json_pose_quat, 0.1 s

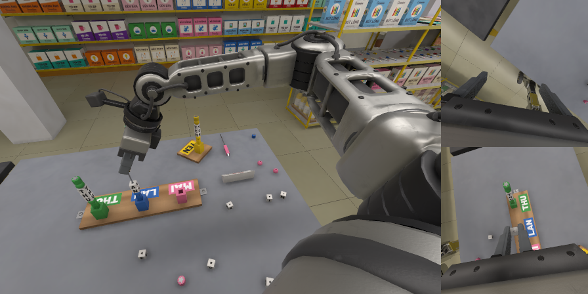R 477 -74 185, 22 45 -87, 90 -44 0, 15. L 385 371 202, 0 0 -100, 0 -100 0, 110. Base. Camera 106 -53 497, 59 -48 -65, -63 -78 0
{"right": {"position": [0.477, -0.074, 0.185], "rotation": [0.138, -0.821, -0.508, -0.219], "gripper": 0.015}, "left": {"position": [0.385, 0.371, 0.202], "rotation": [0.000, 1.000, 0.001, 0.000], "gripper": 0.110}, "base": [0.000, 0.000, 0.000]}

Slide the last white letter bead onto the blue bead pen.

{"right": {"position": [0.479, -0.072, 0.182], "rotation": [0.138, -0.821, -0.508, -0.221], "gripper": 0.000}}
